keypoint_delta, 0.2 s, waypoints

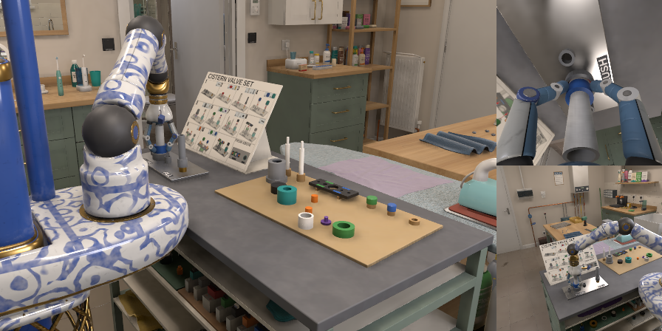R -294 450 1541, -1 100 0, -96 -1 26, 38, tips 0 -27 147, 24 14 147, -24 13 147. Base. Camera 503, 0 32 95, 100 0 0

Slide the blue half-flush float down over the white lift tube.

R500500500504501498495501502t500497500i502501500m498501500 B500500500
